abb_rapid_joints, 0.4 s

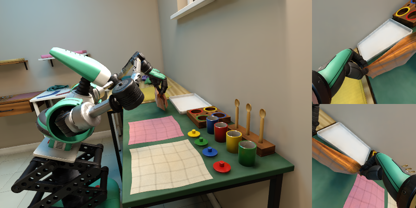R joints 139 25 -79 100 77 -98 74, 580 -8 920, 0 0 -100, 100 -4 0, 0, tips 15 45 124, 22 52 126, 4 52 126, -13 47 121, -28 49 109. L joints 123 54 -61 109 75 -97 48, 597 192 918, 0 0 -100, -100 5 0, 0, tips 16 -38 124, 22 -52 125, 3 -53 126, -12 -48 122, -28 -49 110. Torso joints 34. Base. Camera 376 -1005 1189, 16 94 -31, 97 -20 -11
T_ROB_R: MoveAbsJ [138.9,25.5,-79.2,99.8,76.9,-97.9,74.2], vmax, fine, tool0;
T_ROB_R: g_MoveTo 0.0;
T_ROB_R: Set_thumb [14.8,44.8,124.3];
T_ROB_R: Set_index [21.8,51.8,126.1];
T_ROB_R: Set_middle [3.5,52.0,126.0];
T_ROB_R: Set_ring [-12.7,46.9,121.2];
T_ROB_R: Set_little [-27.7,48.8,109.3];
T_ROB_L: MoveAbsJ [122.9,53.9,-61.3,109.1,74.8,-96.7,47.5], vmax, fine, tool0;
T_ROB_L: g_MoveTo 0.0;
T_ROB_L: Set_thumb [15.5,-38.4,123.5];
T_ROB_L: Set_index [22.1,-52.4,125.4];
T_ROB_L: Set_middle [3.4,-53.2,125.7];
T_ROB_L: Set_ring [-12.4,-47.5,122.1];
T_ROB_L: Set_little [-27.7,-48.7,109.6];
Set_torso [33.9];
Set_base [0.0,0.0,0.0];

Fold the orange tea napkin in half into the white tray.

T_ROB_R: MoveAbsJ [138.8,25.6,-79.1,97.4,76.3,-97.3,71.7], vmax, fine, tool0;
T_ROB_R: Set_thumb [20.9,84.3,99.6];
T_ROB_R: Set_index [18.7,26.6,113.8];
T_ROB_R: Set_middle [4.8,38.8,119.2];
T_ROB_R: Set_ring [-12.6,46.7,121.1];
T_ROB_R: Set_little [-27.4,49.3,109.3];
T_ROB_L: MoveAbsJ [123.4,51.0,-61.8,105.7,73.5,-96.7,46.7], vmax, fine, tool0;
T_ROB_L: Set_thumb [16.4,-53.1,118.0];
T_ROB_L: Set_index [20.5,-42.5,121.4];
T_ROB_L: Set_middle [4.2,-48.2,123.1];
T_ROB_L: Set_ring [-12.4,-47.3,122.0];
T_ROB_L: Set_little [-27.8,-48.6,109.6];
